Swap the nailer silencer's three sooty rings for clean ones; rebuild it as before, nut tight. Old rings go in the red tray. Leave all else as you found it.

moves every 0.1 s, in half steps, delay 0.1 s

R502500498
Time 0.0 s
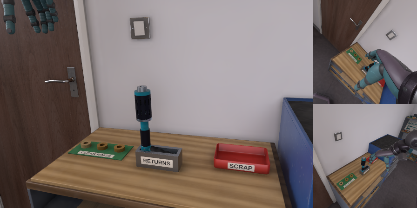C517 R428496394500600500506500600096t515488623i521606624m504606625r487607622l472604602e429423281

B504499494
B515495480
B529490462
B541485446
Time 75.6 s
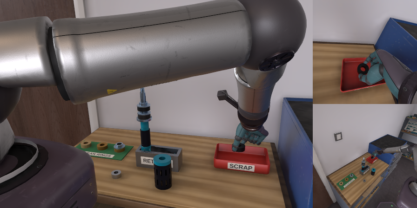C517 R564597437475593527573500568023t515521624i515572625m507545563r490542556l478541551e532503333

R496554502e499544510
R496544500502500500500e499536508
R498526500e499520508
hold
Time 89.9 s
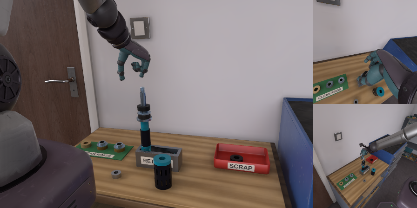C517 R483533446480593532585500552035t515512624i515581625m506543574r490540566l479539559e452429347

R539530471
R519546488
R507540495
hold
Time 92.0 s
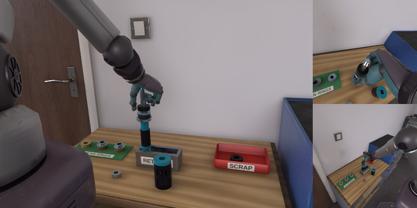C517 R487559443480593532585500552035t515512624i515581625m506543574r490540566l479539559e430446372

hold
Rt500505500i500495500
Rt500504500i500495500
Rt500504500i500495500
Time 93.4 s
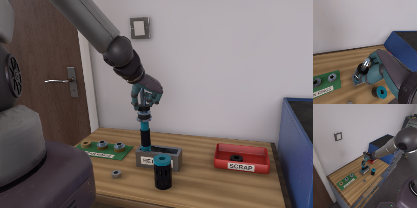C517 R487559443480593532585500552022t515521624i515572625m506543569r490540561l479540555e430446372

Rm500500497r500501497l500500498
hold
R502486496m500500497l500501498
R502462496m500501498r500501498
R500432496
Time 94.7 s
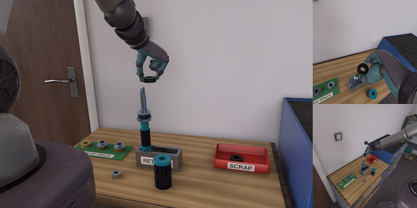C517 R498536443485593534591500541023t515521624i515572625m506545563r490543555l478542551e456431352

R631552496500540500500
R631560494500540500500
R627566496502540498500
R625568495502540498500e528568585
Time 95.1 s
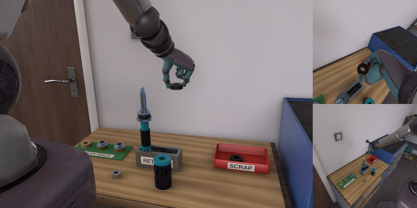C517 R519545442492593536598501520023t515521624i515572625m506545563r490543556l478542551e461439364

R623572497500538498500e535574582
R621574497500540500500
R619578495500540500500
R617580495500540500500
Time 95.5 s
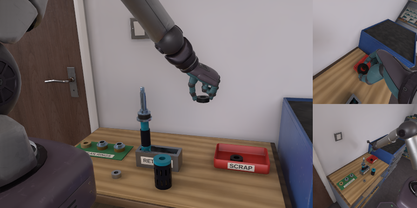C517 R537555442499593537600500501023t515521624i515572625m506545563r490543556l478542551e466448373

R615582497500540498500
R611586498500540498500e561608552
R607592498502540498500e562616546
R599598497502536500500e563622538
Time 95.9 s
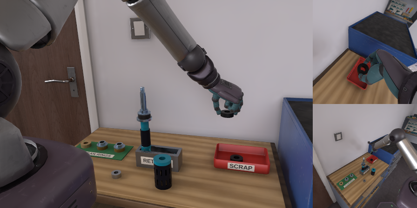C517 R557569442508593536598500478023t515521624i515572625m506545563r490543556l478542551e477463382

R591604496502528500500
R571602496500518500500
R542590498
R518566498
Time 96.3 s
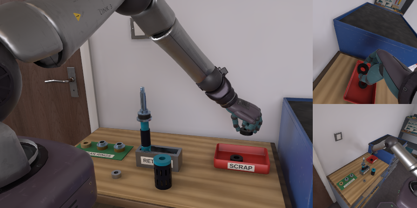C517 R573586442514593535592501461023t515521624i515572625m506545563r490543556l478542551e487482387

R504536498
hold
R500502498
hold
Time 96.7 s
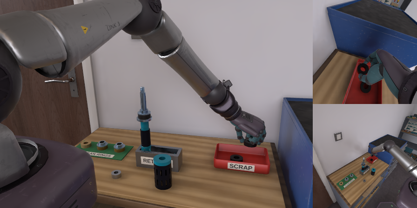C517 R575595442515593534592500460023t515521624i515572625m506545563r490543556l478542551e490490388

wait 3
R498498500
hold
hold
R496514498
R496530496
R496548496
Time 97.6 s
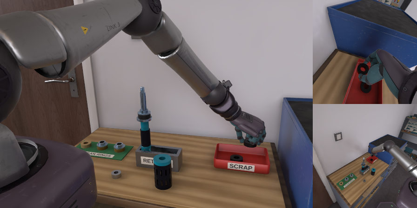C517 R575596442515593534592500460023t515521624i515572625m506545563r490543556l478542551e490492389

R498556498t500511498
R500552498
R500544498
R498526498
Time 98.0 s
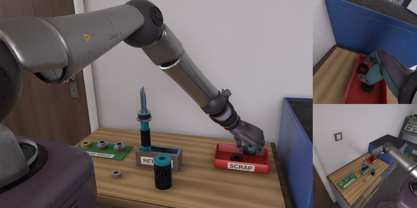C517 R575604442515593534592500460023t514521624i515572625m506545563r490543556l478542551e491498389

R498512498
hold
hold
Rt500508499i501491498
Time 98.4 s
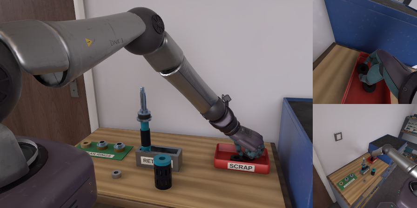C517 R575607442515593534592500460023t514521624i515572625m506545563r490543556l478542551e491501390

Rt500503500i500497500
Rt500499500i500501500
Rt500497500i500503500
Rt500495500i500505500
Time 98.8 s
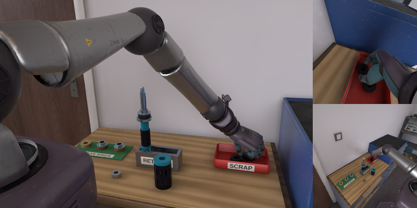C517 R575607442515593534592500460025t514519624i515573626m506545563r490543556l478542551e491501390

Rt501494500i500507500m500499505r500498504l500498504
Rt501496500i500505500m500499506l500499503
Rt501499500m500500506r500498507l501498506
R498494498m500500506r500500504l501500503
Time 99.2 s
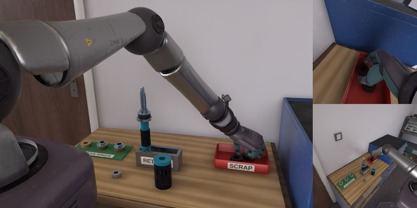C517 R575607442515593534592500460033t515514624i515580626m506544569r490541560l478540555e491501390

R498474498m500500505r500500504l500500503
R498448498t500506500i500495500m500500504r500499504l501499503
R488420499500494500500t500505500m500500502r500499503l501499503
R476400498500486500500t500505500i500494500
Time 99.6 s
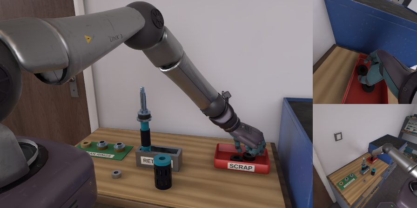C517 R575601442515593534592500460027t515518624i515576626m506544574r490540566l479539559e490495389

R454390498500476500500t500501500i500498500e461386488
R434388498500468500500t500505499i500494499m500500499r500500499l500500499
R416392498500466500500t500502500i500498500m499500500r501500500l501500500
R408398500500464500500t500503500i500495500m500500499r500500499l500500499
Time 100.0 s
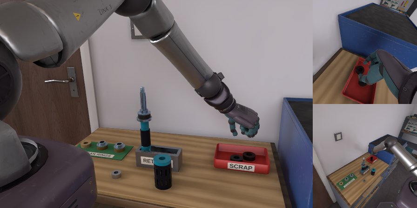C517 R567585442510593536596500473021t515521624i515572625m506544574r490540566l479539559e486480387

R402402499500464500500t500499500i500501500m500500501r500500501l500500501
R400406499500464500500t500499500
R396408498500464500500
R394410498500464500500
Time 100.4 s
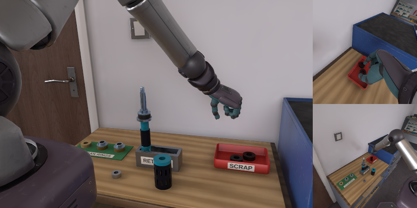C517 R551569442503593538600500493022t515521624i515572625m506544574r490540566l479539560e475462383

R394414498500464500500
R392416498500464502500
R392418500500464502500e469424423
R390418500500464500500e475430417
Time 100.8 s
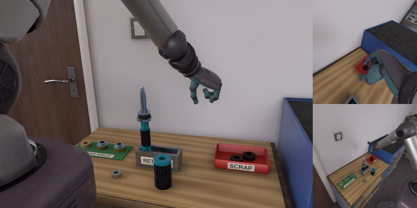C517 R533555442495593537599500513022t515521624i515572625m506544575r490540567l479539560e466447373

R388422500500464500500e480436416
R386424499500464500500e490442411
R384428499500464502500e496448411
R381432501500464502500
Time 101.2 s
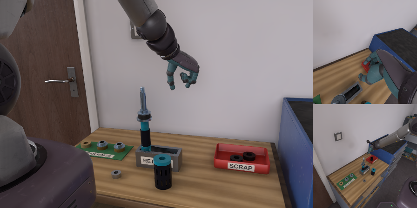C517 R515542443488593536595499533022t515521624i515572625m506544575r490540567l479539560e462436359

R380440499500466500500
R382452499500472500500
R398480499500480500500
R422508499
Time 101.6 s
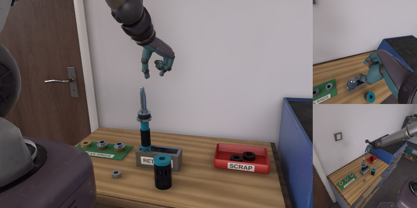C517 R495533443482593533587499549022t515521624i515572625m506544575r490540567l479539560e460429347

R452534500
R478544500
R494536497
R500520496
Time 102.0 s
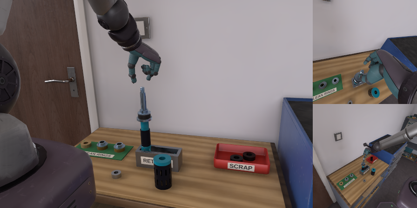C517 R487538443481593532586500552022t515521624i515572625m506544575r490540567l479539560e454429348

hold
hold
hold
hold
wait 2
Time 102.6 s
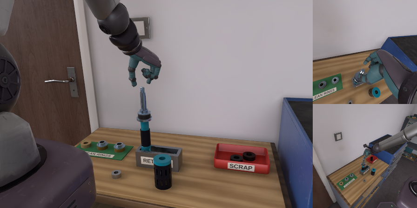C517 R487539443481593532586500552022t515521624i515572625m506544575r490540567l479539560e453430351

R502500498
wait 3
R502516496
R504536496
R503558494e411538572
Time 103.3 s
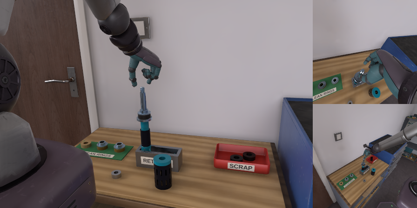C517 R487540443481593532586500552022t515521624i515572625m506544575r490540567l479539560e450431353

R500566496e386556586
R502568496500500500500e379572591
R502574498e385586594
R502568498e412584580
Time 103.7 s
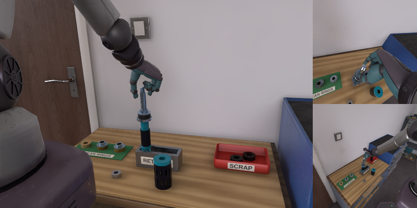C517 R487552443480593532586501552022t515521624i515572625m506544575r490540567l479539560e433441368

R502560498e438572563
R504540498e464550541
R504522498e482528522
R502508498e493512509
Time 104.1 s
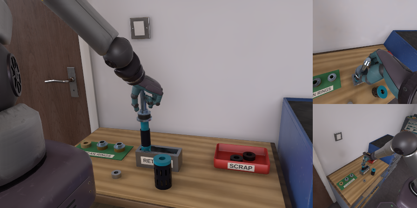C517 R487561443480593532586500552022t515521624i515572625m506544575r490540567l479539560e425451376

Re498504504
Rt500504500i500496500
hold
Rt500504500i500496500
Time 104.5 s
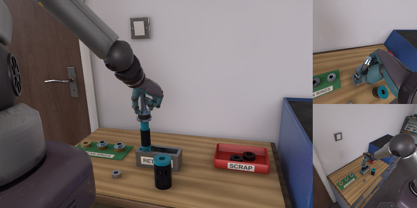C517 R487562443480593532586500552021t515522624i515571625m506544575r490540567l479539560e424451376

Rt500504500i500496500
Ri500496500
Rt500503500i500495500
Ri500496499m500500499r500500499l500500499
Rt501507499i501493498m500500497r500500497l500500498
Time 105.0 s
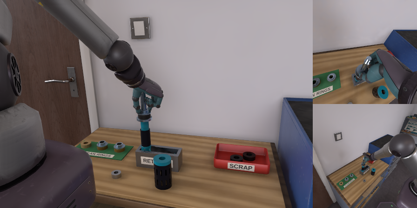C517 R487562443480593532586500552014t515526625i515566626m506544574r490540566l479539560e424451376

Rt501511497i502489497l501500497
Rm500500497r500500497
Ri501489497m500500497r500500497l501501497
Rm500500497r500500497
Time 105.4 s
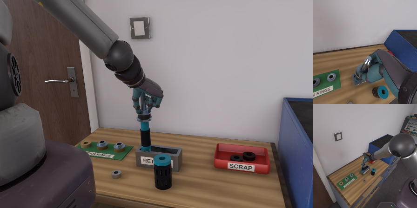C517 R487562443480593532586500552014t516526624i516567626m506544571r490540563l479539557e424451376

Rm500500497r500500497l500500498
Rm500500497r500500497l500500498
hold
Rm500500497r500501497l500501498
R500494496
